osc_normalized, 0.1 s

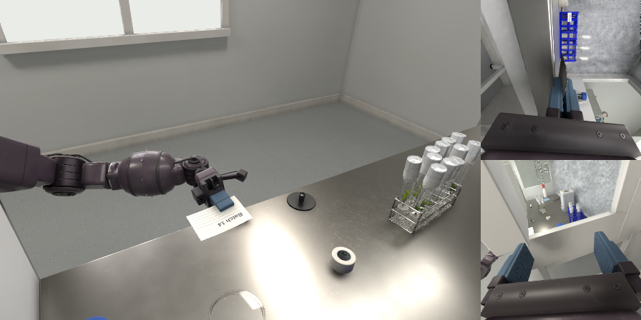R 543 89 368, 30 95 -7, 95 -30 4, 94. L 366 807 7, 100 1 0, 0 -19 98, 2. Camera 871 557 487, -74 42 -53, 48 87 2

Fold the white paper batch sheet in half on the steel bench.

[0.000, 0.000, 0.000, 0.000, 0.000, 0.000, -1.00, -0.001, -0.006, 0.012, 0.069, -0.011, -0.001, 1.00]
